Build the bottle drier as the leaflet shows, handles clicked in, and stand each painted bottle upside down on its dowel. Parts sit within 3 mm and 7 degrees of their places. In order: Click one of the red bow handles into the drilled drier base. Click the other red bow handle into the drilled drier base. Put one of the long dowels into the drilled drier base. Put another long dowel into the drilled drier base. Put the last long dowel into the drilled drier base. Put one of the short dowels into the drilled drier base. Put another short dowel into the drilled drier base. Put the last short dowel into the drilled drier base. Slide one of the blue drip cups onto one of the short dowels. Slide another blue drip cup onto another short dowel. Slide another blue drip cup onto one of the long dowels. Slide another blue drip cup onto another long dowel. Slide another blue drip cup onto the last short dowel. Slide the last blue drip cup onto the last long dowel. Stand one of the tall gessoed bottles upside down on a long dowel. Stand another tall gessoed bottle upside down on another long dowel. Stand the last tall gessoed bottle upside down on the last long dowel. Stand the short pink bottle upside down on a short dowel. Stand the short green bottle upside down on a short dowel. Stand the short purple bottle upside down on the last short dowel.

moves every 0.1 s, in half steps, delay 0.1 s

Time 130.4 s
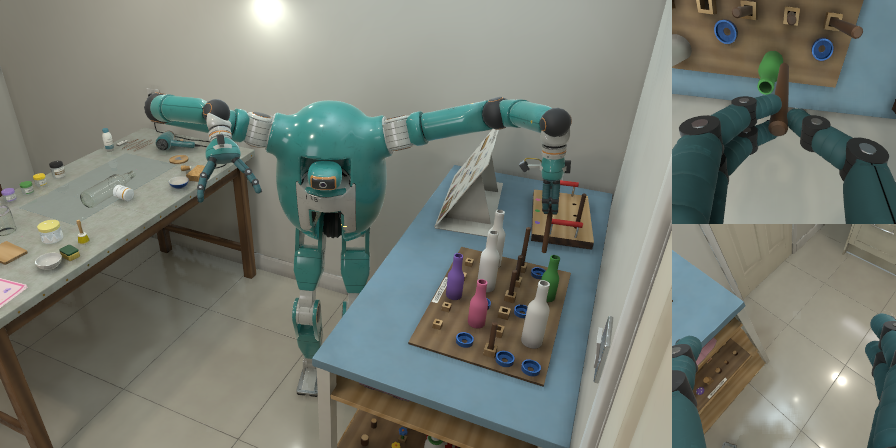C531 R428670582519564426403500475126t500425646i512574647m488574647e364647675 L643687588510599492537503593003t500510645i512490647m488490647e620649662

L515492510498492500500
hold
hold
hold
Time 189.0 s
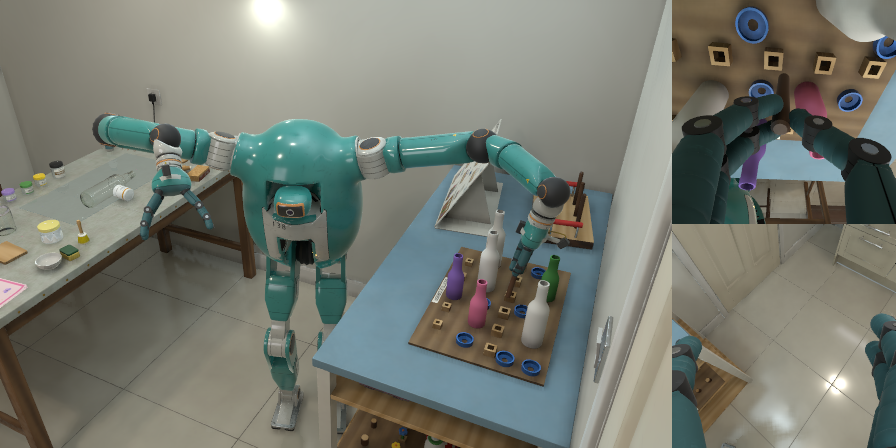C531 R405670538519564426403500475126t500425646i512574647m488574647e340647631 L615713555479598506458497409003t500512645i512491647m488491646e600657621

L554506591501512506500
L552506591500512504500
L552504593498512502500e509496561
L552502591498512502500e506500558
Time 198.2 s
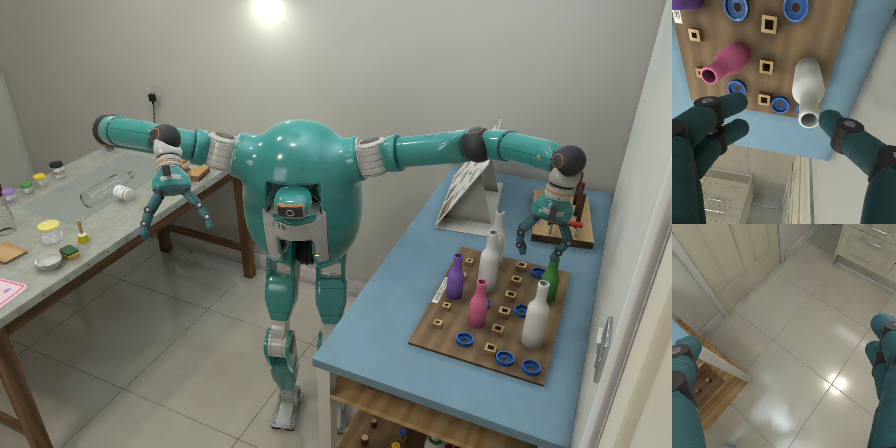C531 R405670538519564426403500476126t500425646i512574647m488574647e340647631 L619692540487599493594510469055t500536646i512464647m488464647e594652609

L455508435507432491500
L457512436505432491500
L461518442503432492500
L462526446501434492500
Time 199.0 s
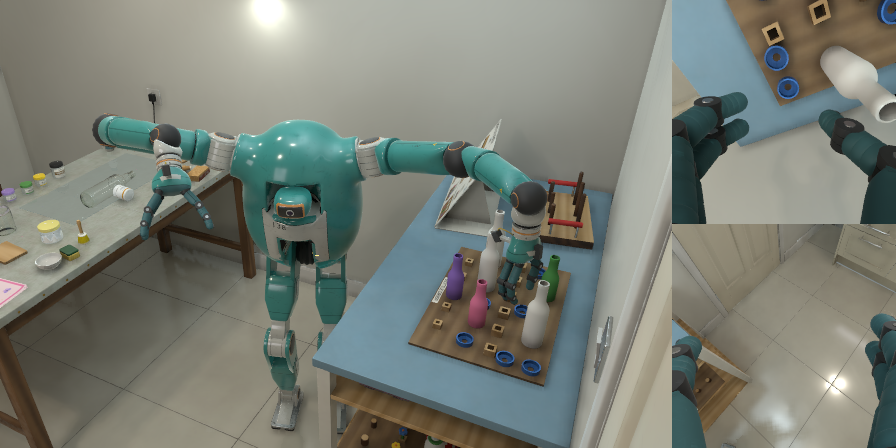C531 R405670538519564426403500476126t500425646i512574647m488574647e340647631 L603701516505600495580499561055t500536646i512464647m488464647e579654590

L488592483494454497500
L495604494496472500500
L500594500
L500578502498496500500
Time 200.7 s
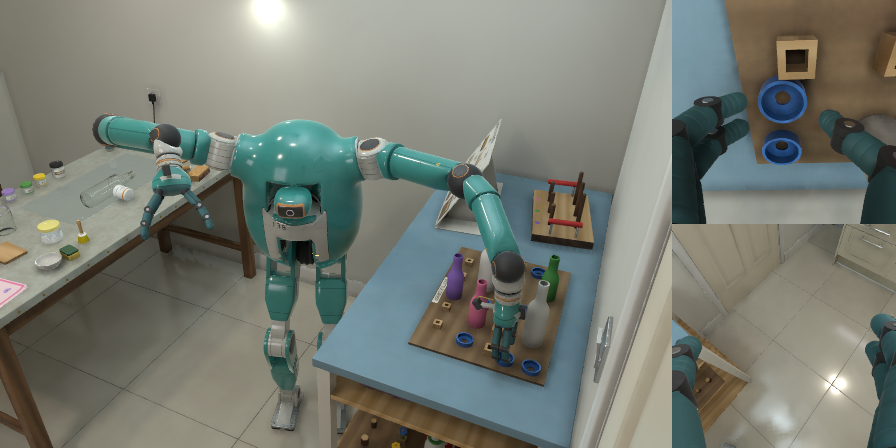C531 R405670538519564426403500475126t500425646i512574647m488574647e340647631 L601746514511599493552500585055t500536646i512464647m488464647e583669589

L500516500
hold
hold
Lt500495500i500505500m500504500
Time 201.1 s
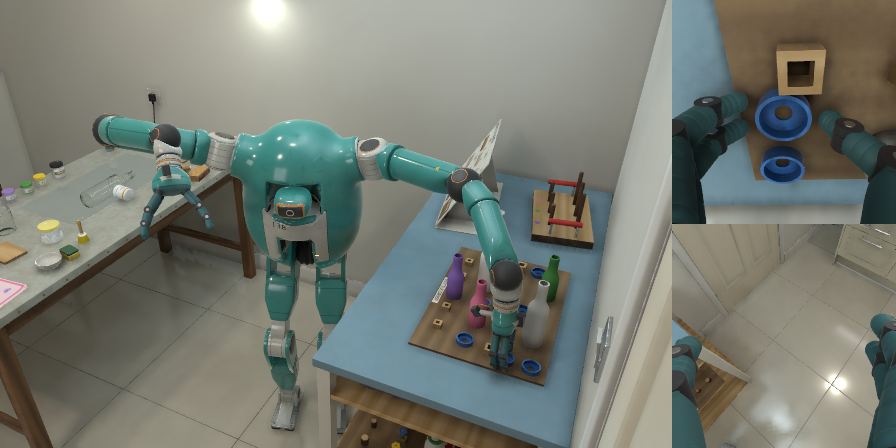C531 R405670538519564426403500475126t500425646i512574647m488574647e340647631 L601750514510599493552500585055t500536646i512464647m488464647e582672588

Lm500505500
Lt500495500i500505500m500505500
Lt500494500i500506500m500505500
Lt500494500i500506500m500505500
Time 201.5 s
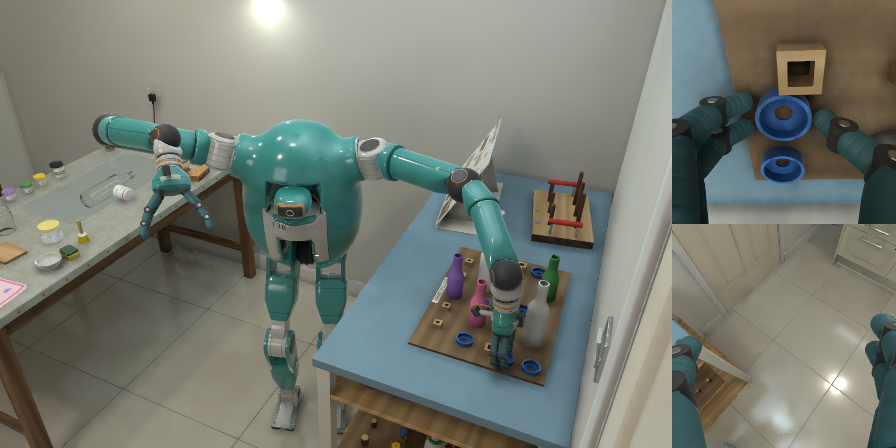C531 R405670538519564426403500475126t500425646i512574647m488574647e340647631 L601750514510599493552500585046t500531646i512468647m488469647e582672588

Lt500494500i500506500m500505500
Lt500494500i500506500m500505500
Lt500498499i500502499m500501499
Lt500495498i500504499m500503499
Lt500492497i500506498m500505498
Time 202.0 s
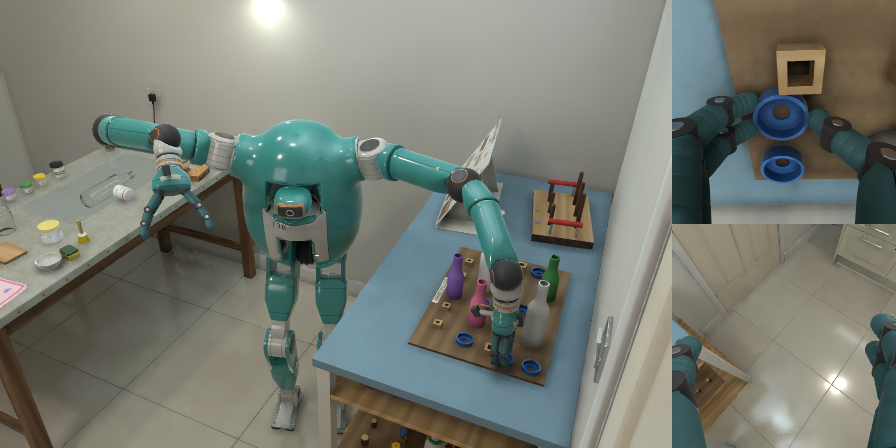C531 R405670538519564426403500475126t500425646i512574647m488574647e340647631 L601750514510599493552500585038t500527646i512472647m488472647e582672588

Lm500505499
hold
Lm500505499
hold
hold
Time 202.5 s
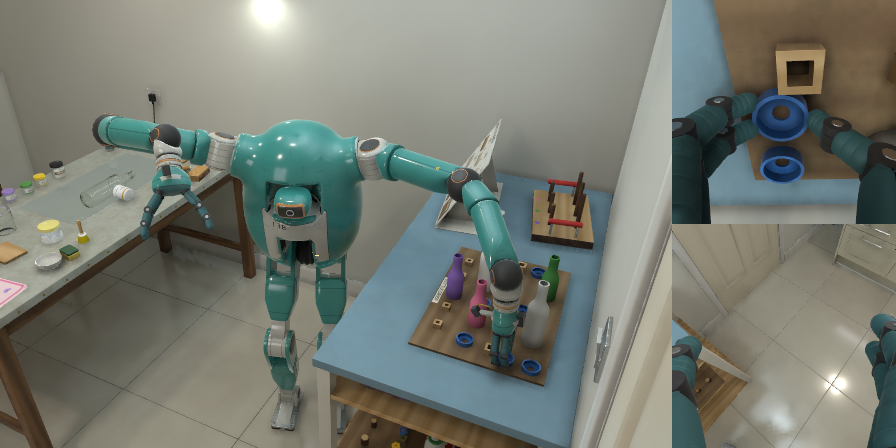C531 R405670538519564426403500475126t500425646i512574647m488574647e340647631 L601750514510599493552500585037t500526645i512473647m488473646e582672588

L500486500
L500474500
L500478500
hold
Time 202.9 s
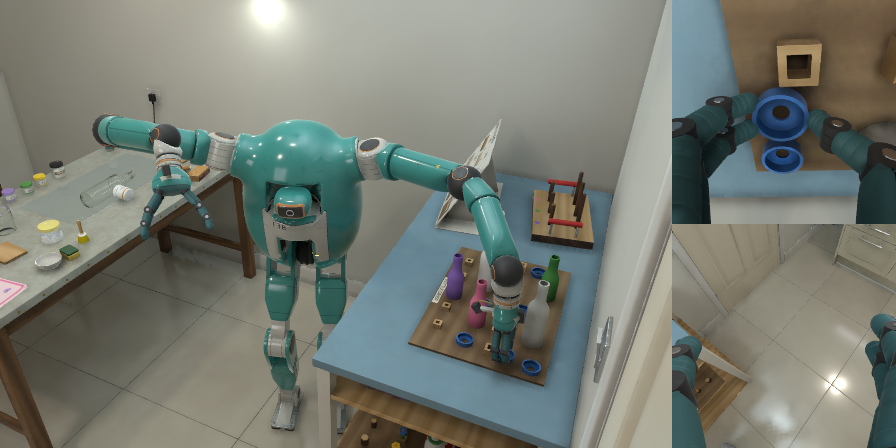C531 R405670538519564426403500475126t500425646i512574647m488574647e340647631 L601747514511599493552500585037t500526645i512473647m488473646e583670589

hold
hold
hold
Le502508500
Le506518503
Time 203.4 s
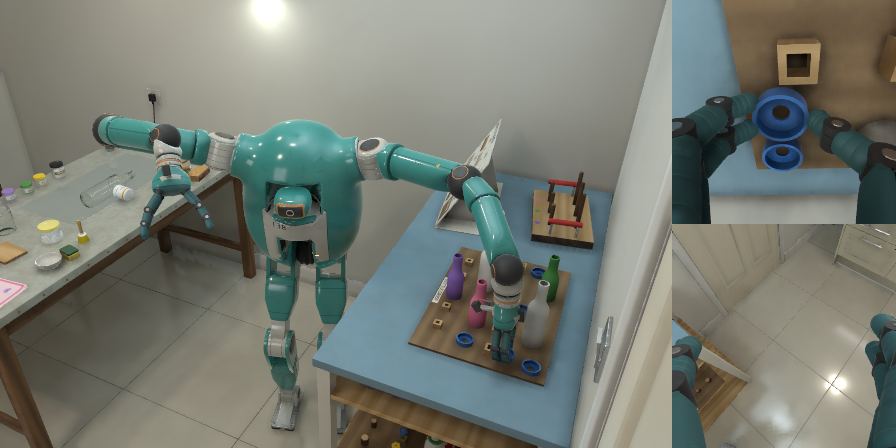C531 R405670538519564426403500475126t500425646i512574647m488574647e340647631 L601746514511599493552500585037t500526645i512473647m488473646e583670589

L500502500502500500500e506524503
Le506524503
Le507522505
L500498500e507520507
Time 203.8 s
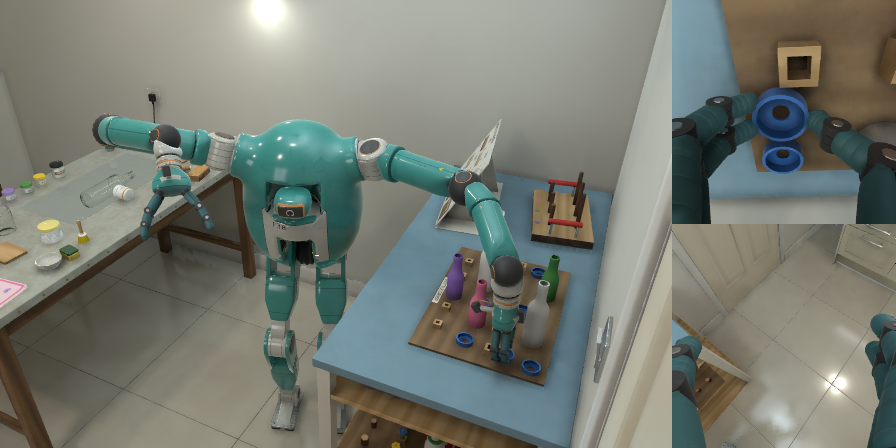C531 R405670538519564426403500476126t500425646i512574647m488574647e340647631 L601746514511599494552499585037t500526645i512473647m488473646e584674589

Le507524505
Le504524504
Le502524504
Le502522504
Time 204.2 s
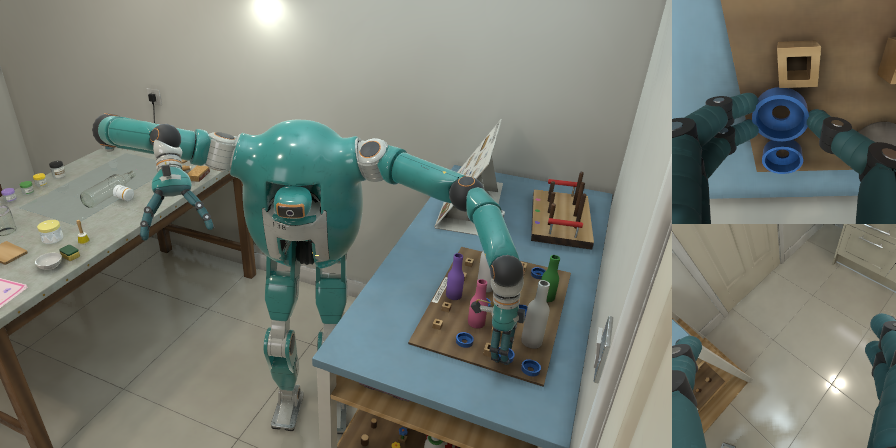C531 R405670538519564426403500475126t500425646i512574647m488574647e340647631 L601746514511599494552499585037t500526645i512473647m488473646e585679591

Le502524502
Le500526502
hold
hold
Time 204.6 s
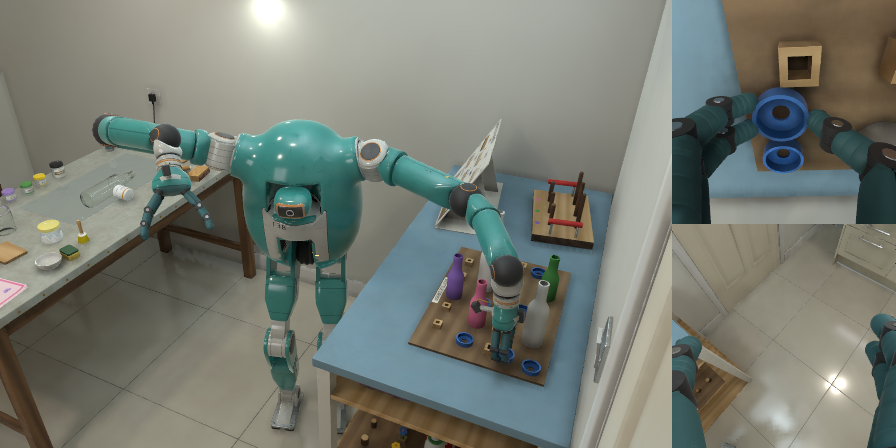C531 R405670538519564426403500475126t500425646i512574647m488574647e340647631 L601746514511599494552500585037t500526645i512473647m488473646e586685591

hold
hold
L500478500
L500452500500502502500
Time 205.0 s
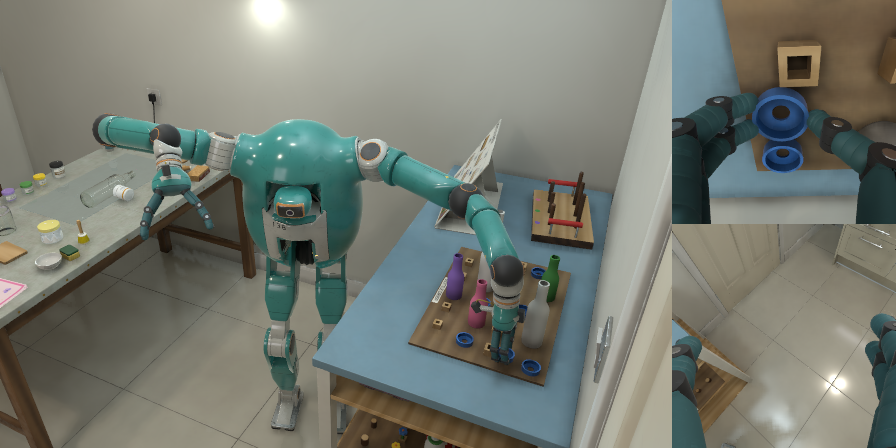C531 R405670538519564426403500475126t500425646i512574647m488574647e340647631 L601746514511599494552499585037t500526645i512473647m488473646e585685591

L500428502500504502500
L501414508500508504500
L500408520501514508500
L502410538502518514500
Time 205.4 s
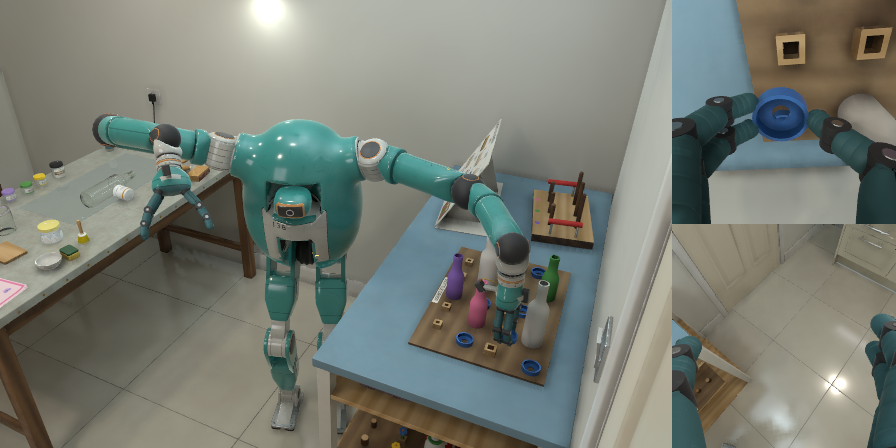C531 R405670538519564426403500475126t500425646i512574647m488574647e340647631 L601729515508599494556501583037t500526645i512473647m488473646e587679592

L507426560504520520500
L509442578505522526500
L514460589505524528500
L519476597503524526500
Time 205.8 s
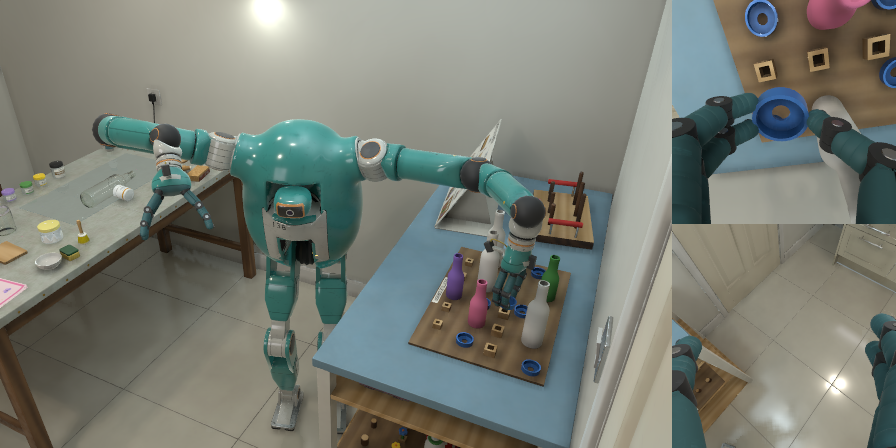C531 R405670538519564426403500475126t500425646i512574647m488574647e340647631 L602715527494600495567507574037t500526645i512473647m488473646e594671602

L525490600501522524500
L531498601498522522500
L537502599496522519500
L543506596496520515500
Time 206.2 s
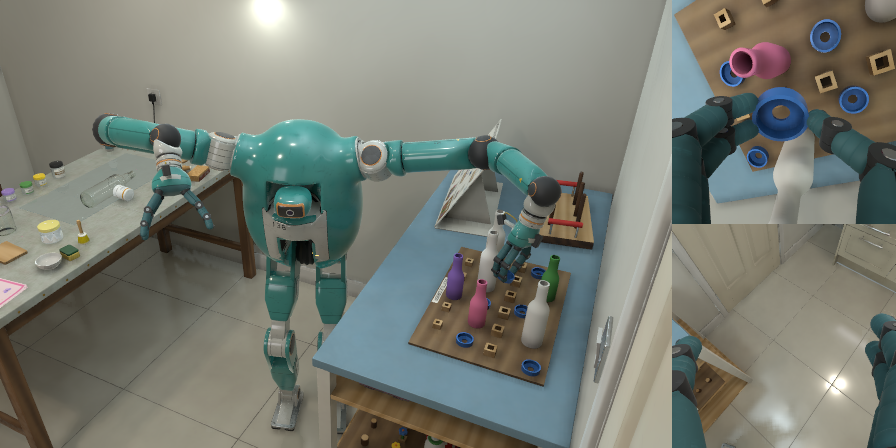C531 R405670538519564426403500475126t500425646i512574647m488574647e340647631 L607712551475597498578521559037t500526645i512473647m488473646e602663622

L550510591493520507500
L558510588490520501500
L564508584489520495500
L567508579487518489500
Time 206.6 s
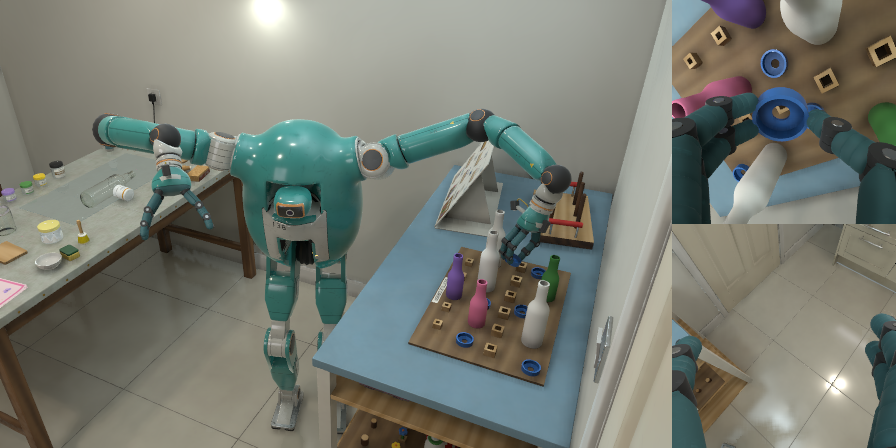C531 R405670538519564426403500475126t500425646i512574647m488574647e340647631 L618714571471596496585528545036t500526645i512473647m488473646e601649637

L571506575486518485500e487466544
L575504574486518483500
L574504570486518481500
L576502570488518479500
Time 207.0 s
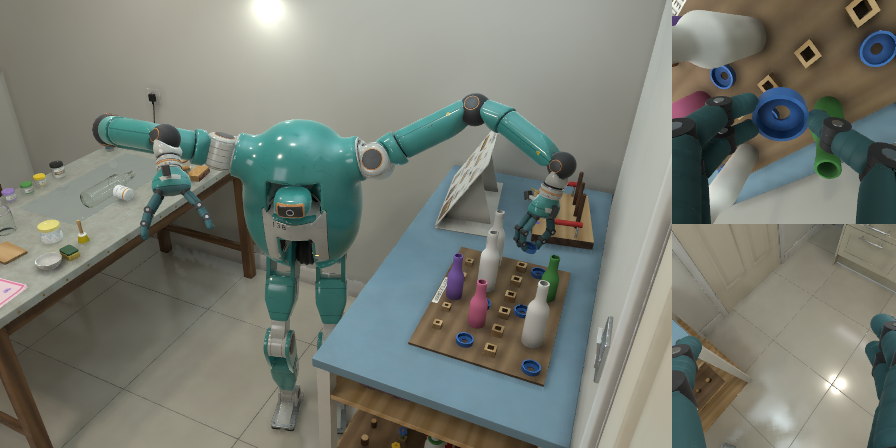C531 R405670538519564426403500475126t500425646i512574647m488574647e340647631 L634715587480597489593522530036t500526645i512473647m488473646e598641647

L578498570487518477500
L576496570489518477500
L572494571490516479500
L568490569492516483500
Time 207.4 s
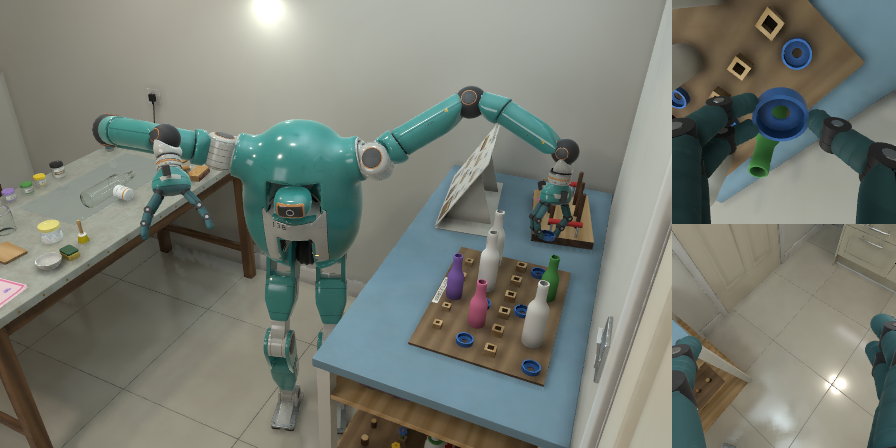C531 R405670538519564426403500475126t500425646i512574647m488574647e340647631 L651715602494598481598509516036t500526645i512473647m488473646e596638654

L559488564494514487500
L548488555495512490500
L535488544497508494500
L524490532500506496500
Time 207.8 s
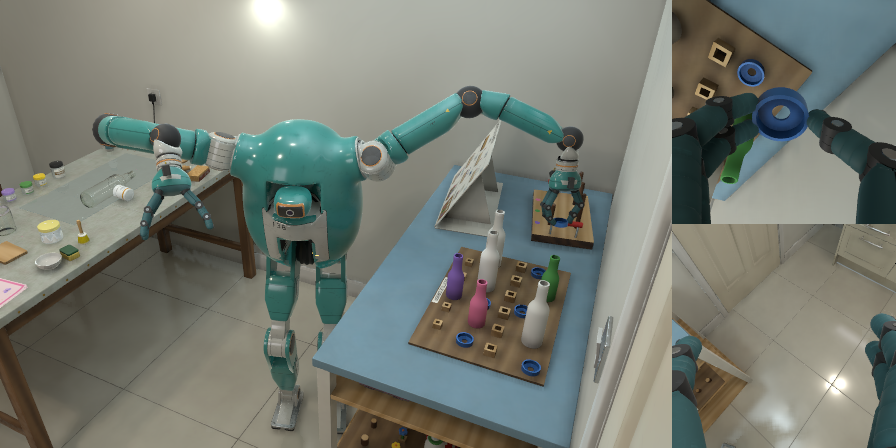C531 R405670538519564426403500475126t500425646i512574647m488574647e340647631 L663712616500597476600501506036t500526645i512473647m488473646e596639659

L512494517
hold
hold
hold
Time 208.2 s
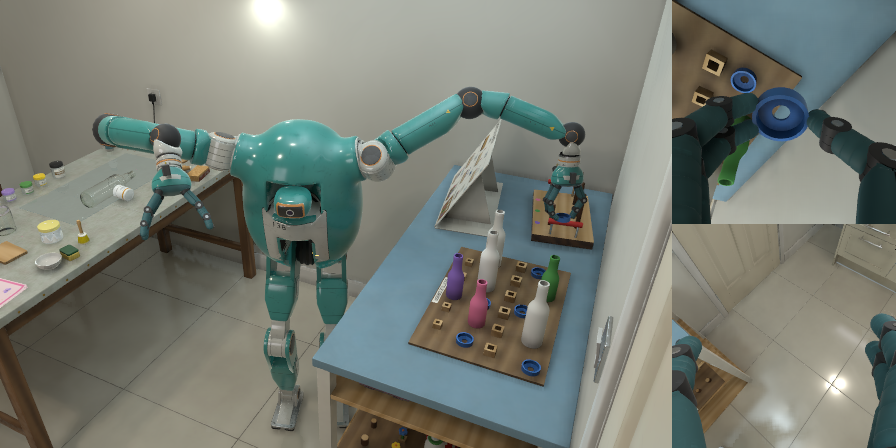C531 R405670538519564426403500476126t500425646i512574647m488574647e340647631 L665711619501597476600500504036t500526645i512473647m488473646e597640659

B496502505
B485506519
B471510537
B461513548
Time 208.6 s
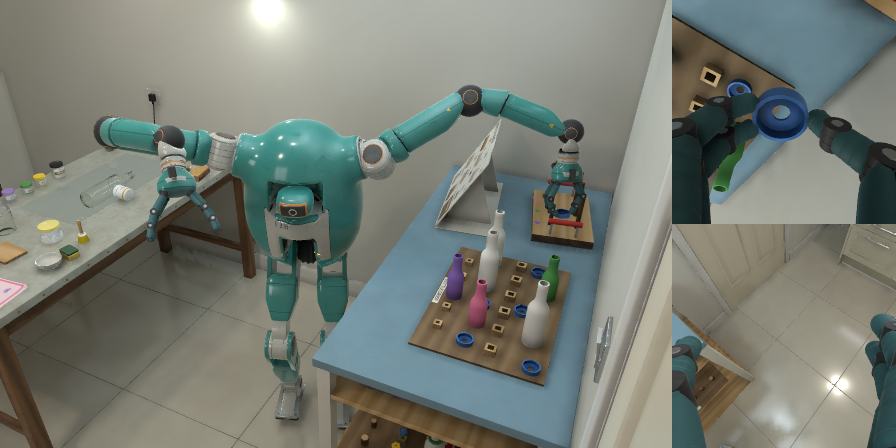C531 R408671538521565427404501473126t500425646i512574647m488574647e343647630 L667711624502597477600500506036t500526645i512473647m488473646e598640665

B461513548
L500500502498500500500 B469510538
B484505521
hold
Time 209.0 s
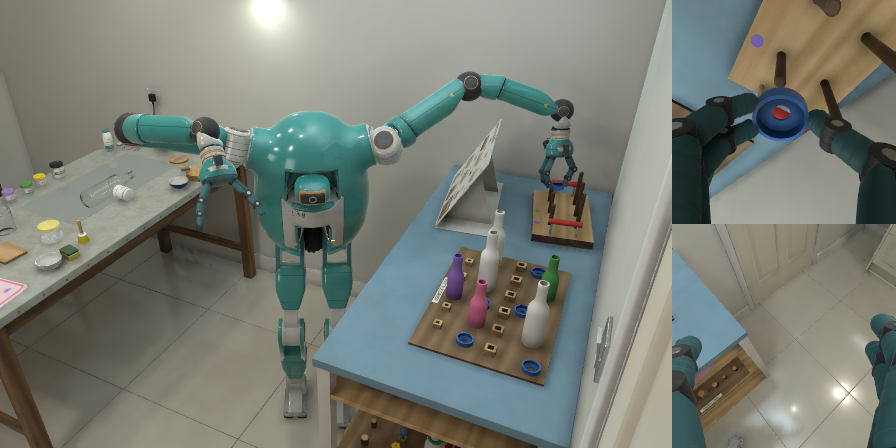C531 R435669549531564430409500460126t500425646i512574647m488574647e355647629 L679712673505597476598500521036t500526645i512473647m488473646e604640698

L497498490
hold
hold
hold
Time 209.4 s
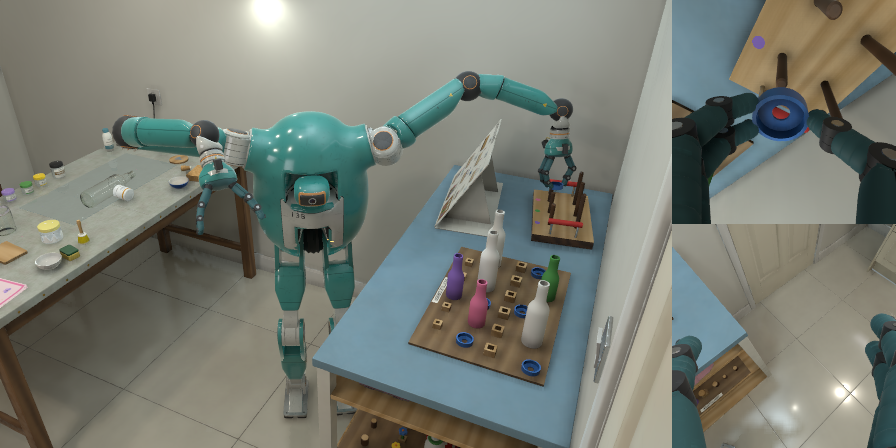C531 R434671547531564430409500460126t500425646i512574647m488574647e355647628 L678711671505597477598500521036t500526645i512473647m488473646e603640700

hold
hold
hold
hold
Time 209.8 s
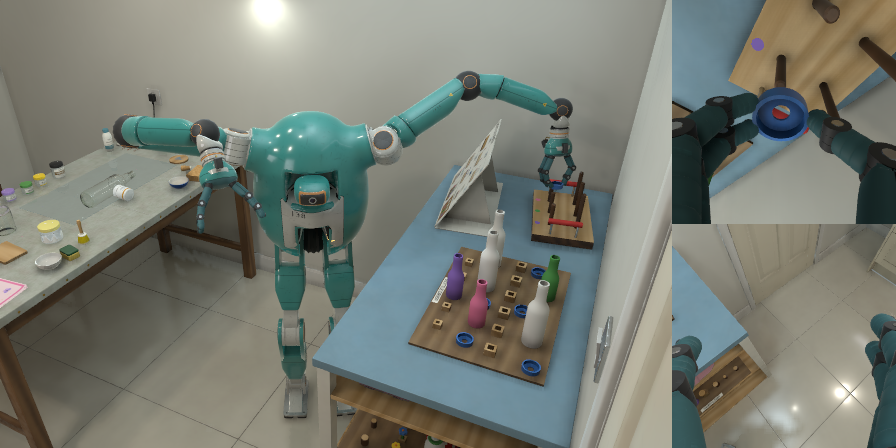C531 R435670548531564430409500460126t500425646i512574647m488574647e355647628 L678711671505597477598500521036t500526645i512473647m488473646e603640700

L500516496502500502500
L501532488504498502500
L501538484506498504500
L501538488
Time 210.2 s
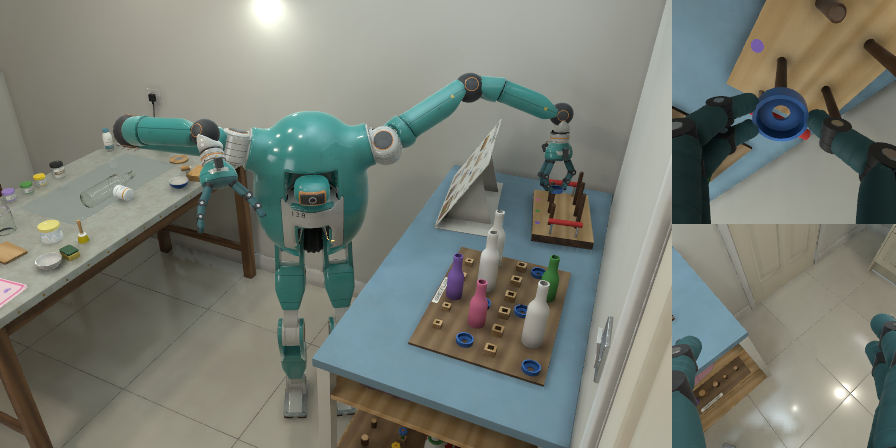C531 R435670548531564430409500459126t500425646i512574647m488574647e355647628 L678716670504598478598501521036t500526645i512473647m488473646e605641698

L500538494502500502500t500494499i500507498
L500540498502500500500
L500542500504500500500
L500544498504500500500
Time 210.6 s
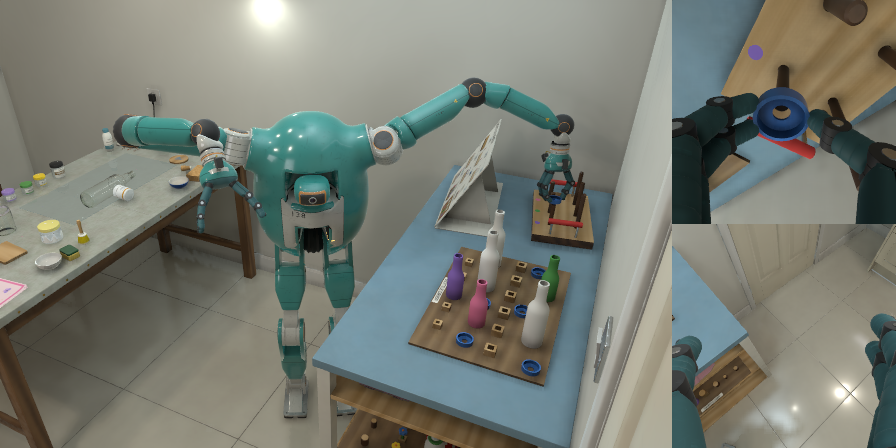C531 R435670548531564430409500459126t500425646i512574647m488574647e355647628 L678725668502598481598502522037t500527646i512473646m488473646e607644695

L500548498508500500500
L500554498510500503500
L500554498510500503500
L500550498510500501500
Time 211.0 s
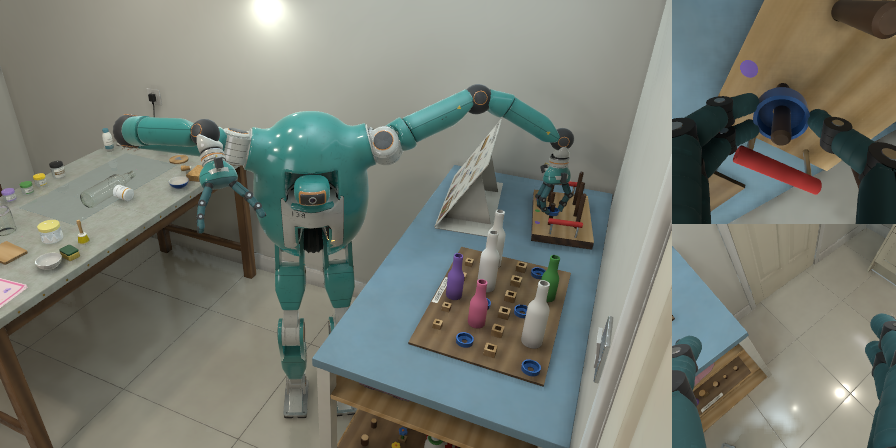C531 R435670548531564430409500459126t500425646i512574647m488574647e355647628 L678736668501599486598502522037t500527646i512473646m488473646e610648691

L500542498508500500500
L500530500
L500516500
hold
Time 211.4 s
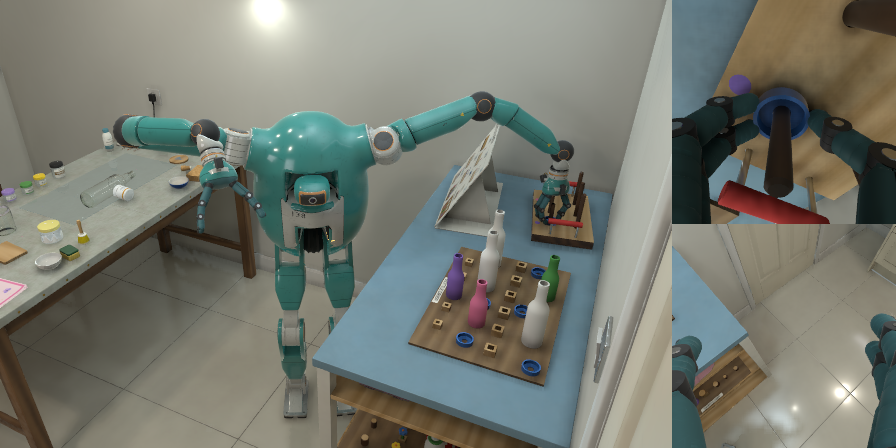C531 R435670548531564430409500459126t500425646i512574647m488574647e355647628 L678744668500600491598502522037t500527646i512473646m488473646e613652686

hold
hold
Lt500496499i500503499m500502499
Lt500499500i500501500m500501500
Lt500502500i500499500m500498500
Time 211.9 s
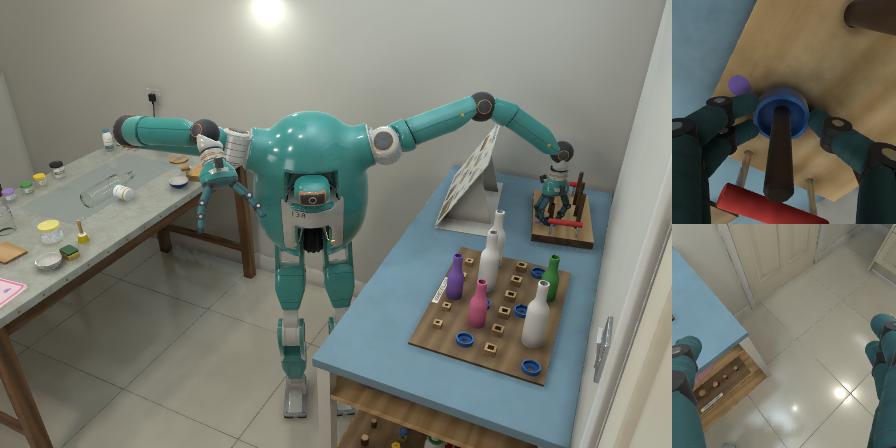C531 R435670548531564430409500459126t500425646i512574647m488574647e355647628 L678744668500600491598502522037t500527646i512473646m488473646e613653686

Lt500503500i500497500m500497500
Lt500504500i500496500m500496500
Lt500508500i500493500m500493500
Li500495500m500495500
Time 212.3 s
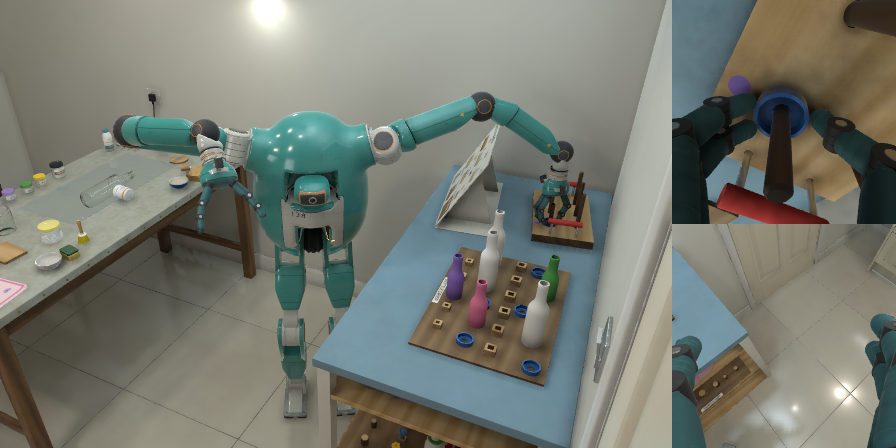C531 R435670548531564430409500459126t500425646i512574647m488574647e355647628 L678744668500600491598502522043t500530646i512470647m488470646e613653686

hold
hold
Lt500500499i500499500
L500488500
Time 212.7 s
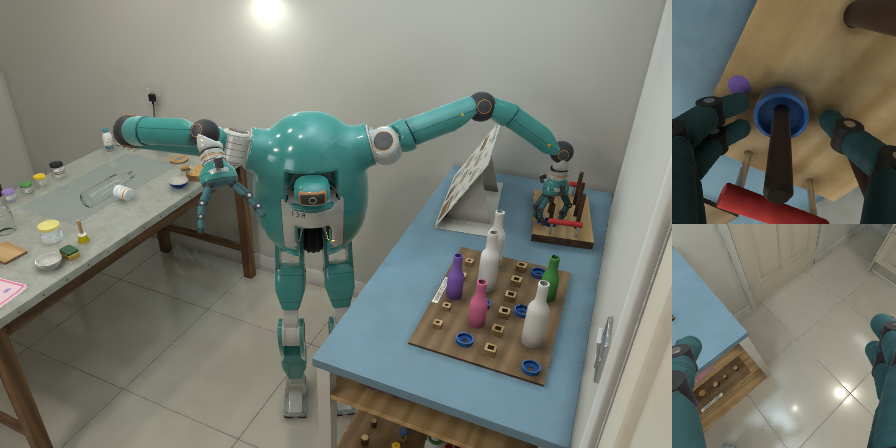C531 R435670548531564430409500459126t500425646i512574647m488574647e355647628 L678744668500600491598502522054t500537646i512466647m488466646e613653686

L500466500
L500442500t500501500i500499500m500499500
L500424500
L500416500
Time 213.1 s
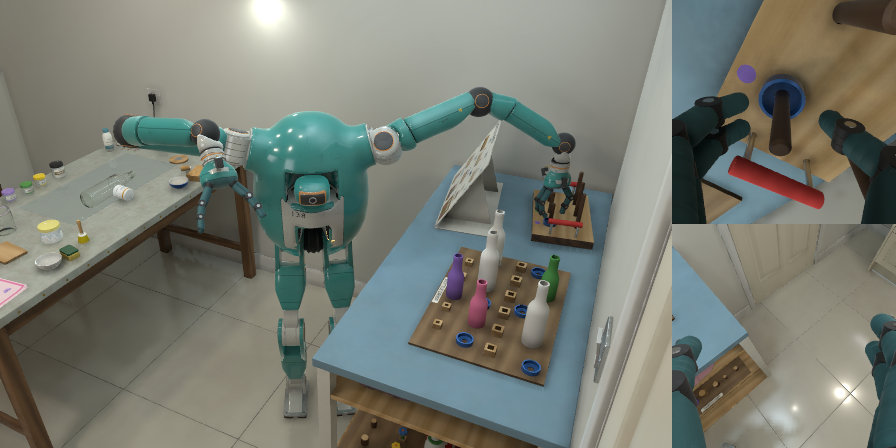C531 R435670548531564430409500460126t500425646i512574647m488574647e356647628 L678735668500600491598502522054t500536645i512465646m488465646e611650689

L500418500e487480519
L500432498e491488515
L500450498500504502500
L500466498500514500500
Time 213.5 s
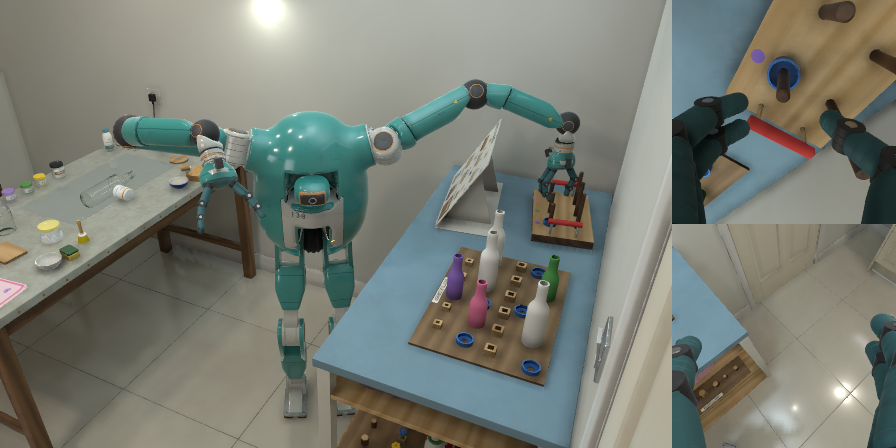C531 R435670548531564430409500459126t500425646i512574647m488574647e355647628 L678718668500600491598501521055t500537645i512465646m488465646e608645693

L498482496500530498500
L494490492500546496500
L489494485498558494500
L485498477496564494500
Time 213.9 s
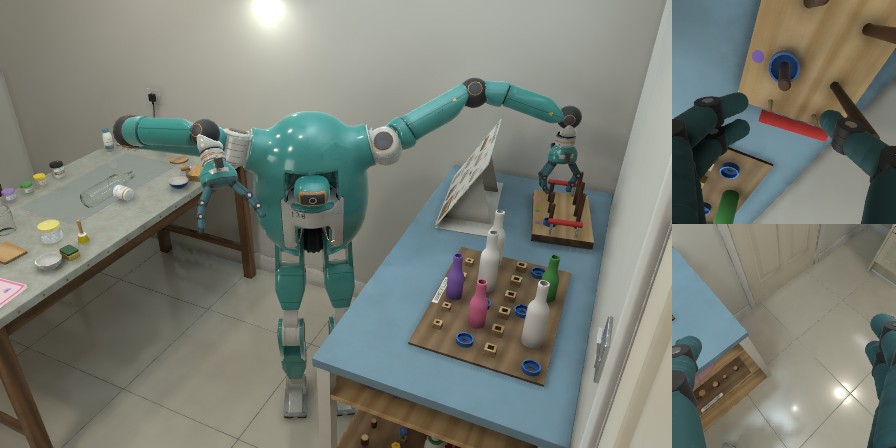C531 R435670548531564430409500459126t500425646i512574647m488574647e355647628 L677714666500600491600499494055t500537645i512465646m488465646e607644693

L484502473496566494500
L482504469494566494500
L478504465494568494500
L476504463494568494500
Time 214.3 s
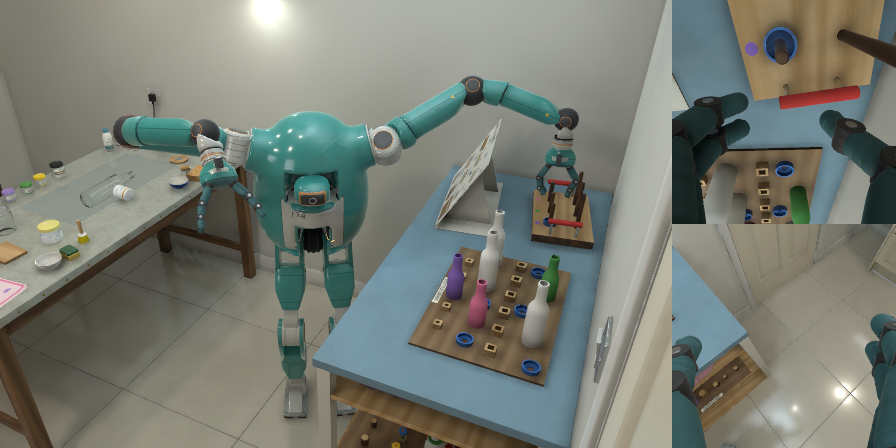C531 R435670548531564430409500459126t500425646i512574647m488574647e355647628 L674715661500599488588494452055t500537645i512465646m488465646e606643696

L474504458494566492500
L473504454493566490500e501506514
L471506452495566490500
L471504448495566490500
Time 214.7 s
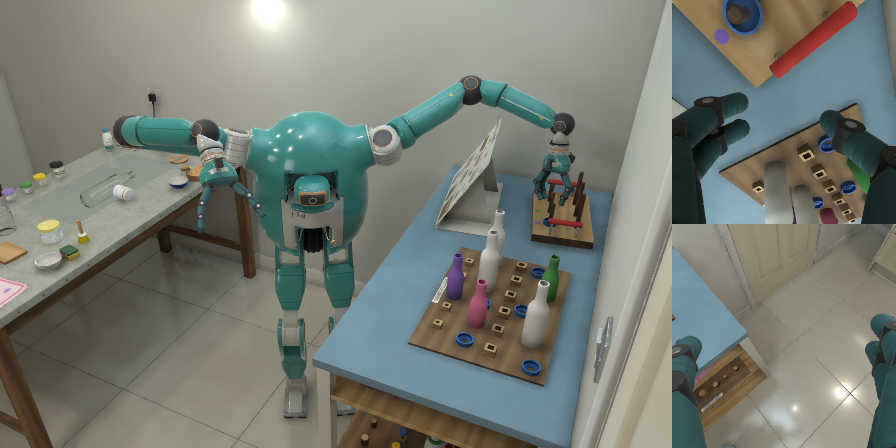C531 R435670548531564430409500459126t500425646i512574647m488574647e355647628 L668716651499599483547485413055t500537645i512465646m488465646e606643698

L469502444495566490500
L468500440495566490500
L466500436497566488500
L464498432497566488500
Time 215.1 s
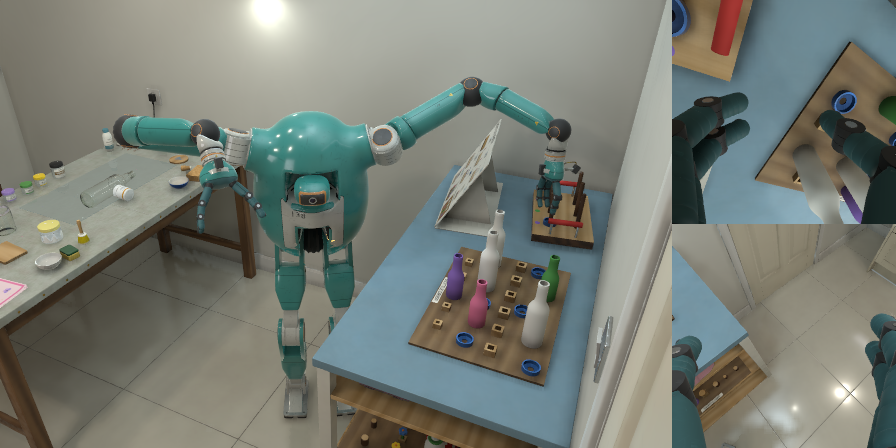C531 R435670548531564430409500460126t500425646i512574647m488574647e355647628 L662716640499598481503481402055t500537645i512465646m488465646e606644698

L462492426499566488500
L461488422501566486500
L459486415501566486500
L457482409503564486500
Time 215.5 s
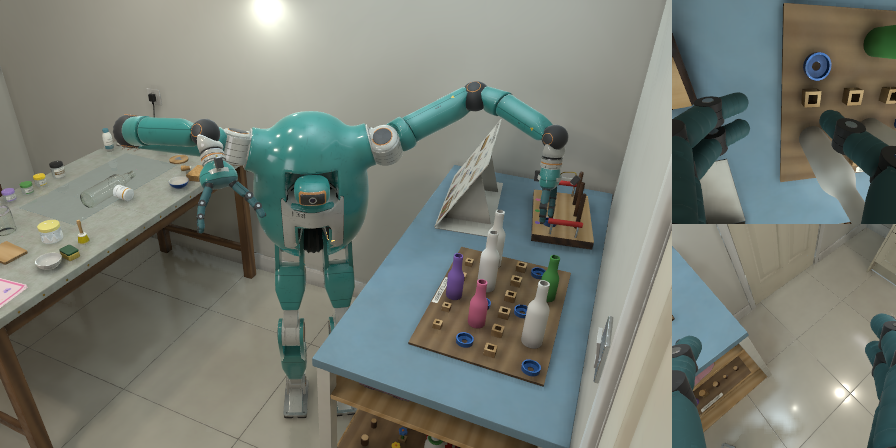C531 R435670548531564430409500460126t500425646i512574647m488574647e356647628 L653714621499598481447483417055t500537645i512465646m488465646e609646693

L456478405507564488500
L456476403509562489500
L456478403509560489500
L458480403511558489500
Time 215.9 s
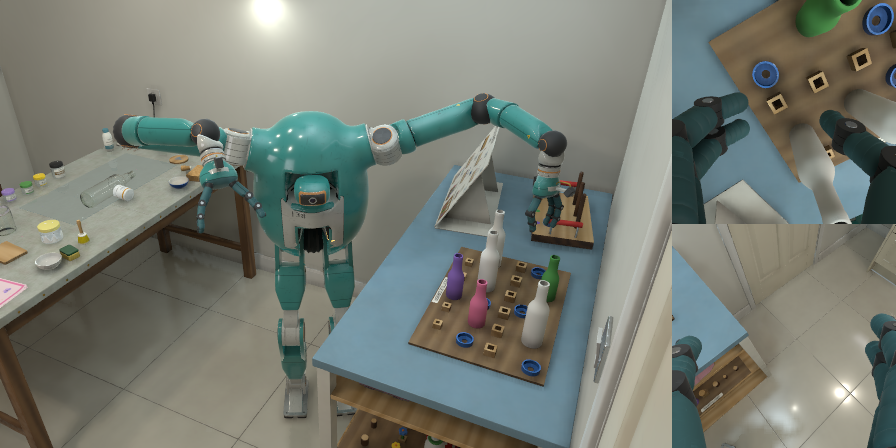C531 R435670548531564430409500460126t500425646i512574647m488574647e356647628 L643709601501599486413494451055t500537645i512465646m488465646e613652679

L456484399513560491500e496536394
L456492397513560491500
L456498399515560491500
L460516405516562493500
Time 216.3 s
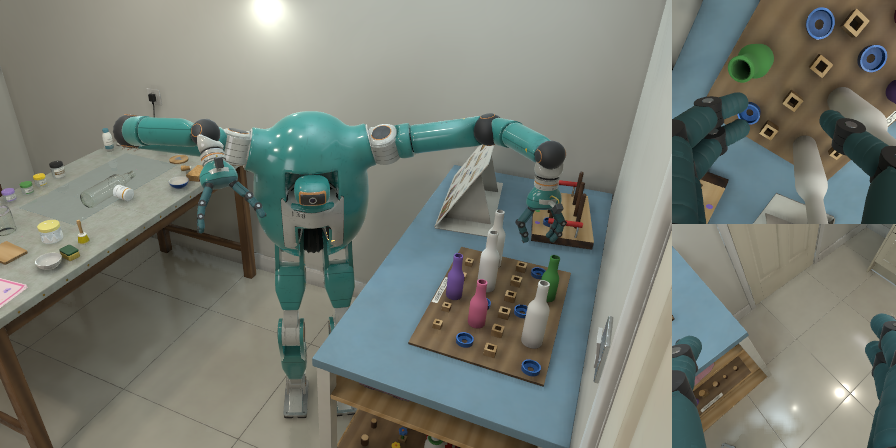C531 R435670548531564430409500460126t500425646i512574647m488574647e356647628 L634706579503600495400503494055t500537645i512465646m488465646e613660656

L463536410516564495500
L468558424514562495500
L476578440512558497500
L484584461510548499500
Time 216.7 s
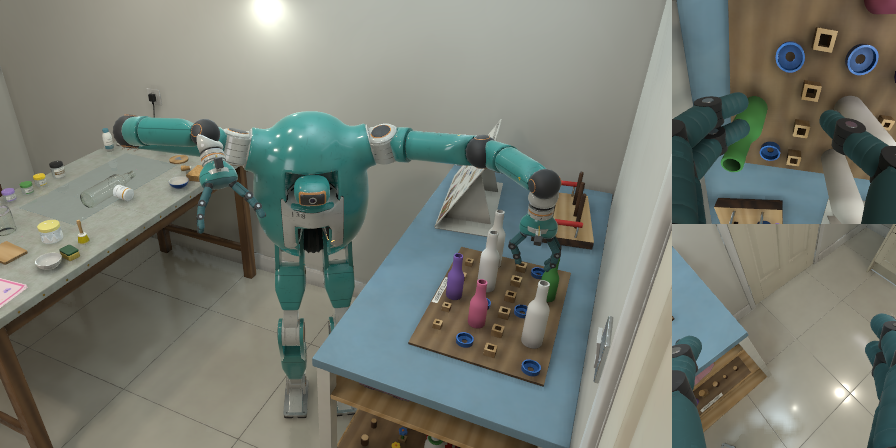C531 R435670548531564430409500460126t500425646i512574647m488574647e355647628 L626716561506600505409504541055t500537645i512465646m488465646e603667631

L491582477508538500500
L497568490504528500500
L498550496502518500500
L500530498500510500500
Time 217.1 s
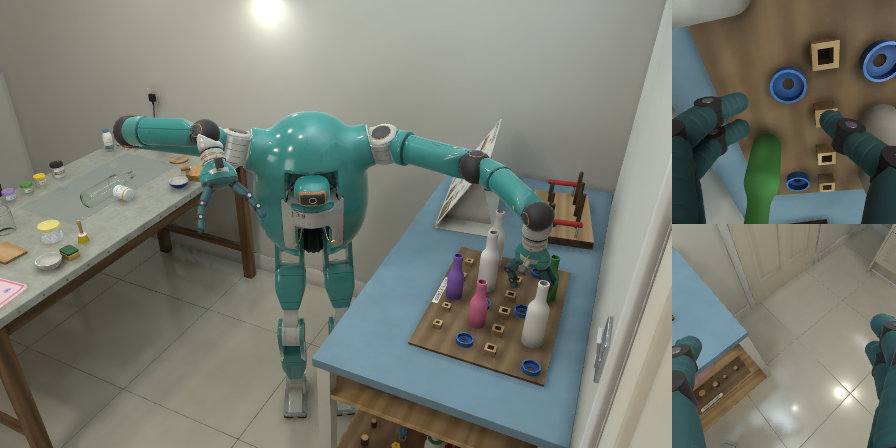C531 R435670548531564430409500459126t500425646i512574647m488574647e355647628 L624732556508599509423501563055t500537645i512465646m488465646e597675622

L500516498500504500500
L500508500500502500500
hold
hold
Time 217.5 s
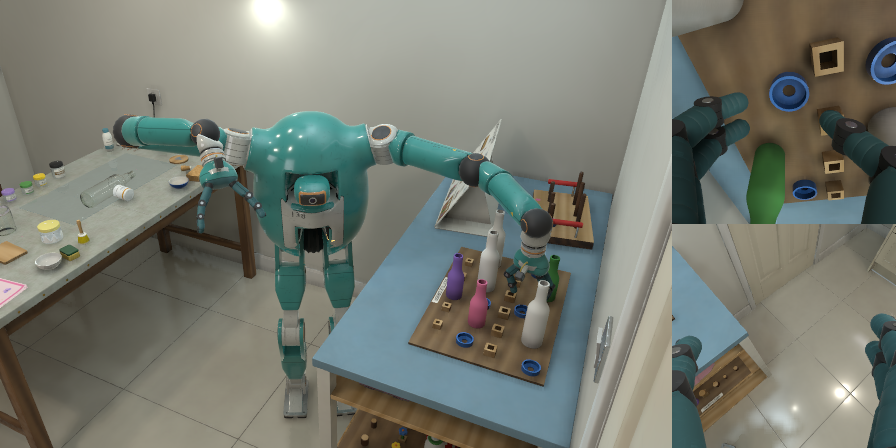C531 R435670548531564430409500459126t500425646i512574647m488574647e355647628 L625735556508599509425500566055t500537645i512465646m488465646e597677622

hold
L502518508
L501540516
L503552516
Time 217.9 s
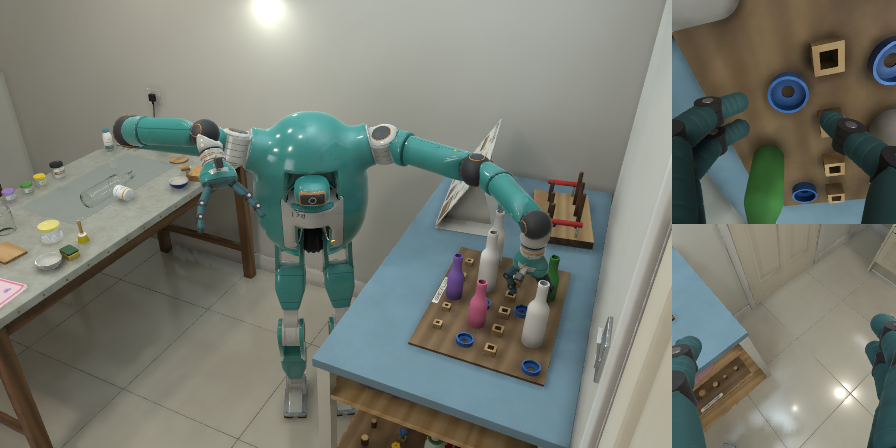C531 R434670548531564430409500459126t500425646i512574647m488574647e355647628 L625738557508599509425501566055t500537645i512465646m488465646e598677623

L502552508500500502500
L500544502
L498534500
L500518500
